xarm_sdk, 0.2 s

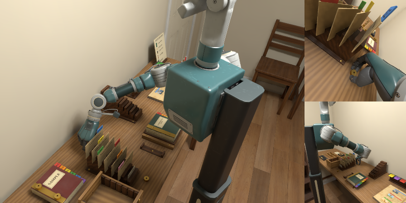R 423 206 16, 0 -1 -100, -43 90 -1, 16, tips 15 30 125, 24 61 126, 6 61 126, -10 40 66, -22 39 59. Base. Camera -325 664 955, 53 -60 -60, -70 -71 9
arm.set_servo_cartesian([423.0, 206.1, 16.0, -179.7, -0.2, -154.7])
arm.set_gripper_position(143)
arm.move_thumb(15.3, 29.9, 124.6)
arm.move_index(24.3, 60.7, 125.5)
arm.move_middle(5.9, 61.5, 125.8)
arm.move_ring(-9.7, 39.9, 65.7)
arm.move_little(-21.5, 38.7, 59.5)
base.move(0.0, 0.0, 0.0)

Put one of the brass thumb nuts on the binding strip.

arm.set_servo_cartesian([423.1, 206.1, 16.0, -179.7, -0.1, -154.7])
arm.set_gripper_position(16)
arm.move_thumb(15.3, 28.8, 124.4)
arm.move_index(24.2, 56.7, 125.4)
arm.move_middle(6.8, 62.2, 125.5)
arm.move_ring(-9.8, 39.8, 65.7)
arm.move_little(-21.3, 38.6, 59.5)
base.move(-0.1, -0.2, 0.0)
